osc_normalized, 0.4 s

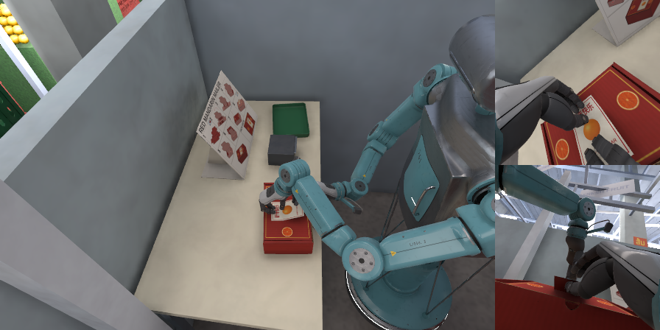R 492 54 114, 77 54 -33, 47 -14 87, 21, tips 16 28 124, 21 63 125, 4 64 125. L 566 61 99, -24 -8 -97, -96 -10 25, 14, tips 15 -33 125, 21 -63 126, 4 -62 126. Base. Camera 497 624 952, 17 -65 -74, -98 -15 -10

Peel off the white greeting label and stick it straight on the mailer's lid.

[0.000, 0.000, 0.000, 0.000, 0.000, 0.000, 0.62, -0.002, 0.014, 0.001, 0.000, 0.000, 0.000, 0.000, 0.000, 0.000, 0.000, 0.000, 0.000, 0.000, 0.000, 0.000, 0.44, 0.000, 0.000, 0.000, -0.005, 0.008, 0.002, -0.006, 0.008, -0.005, 0.000, 0.000, 0.000]
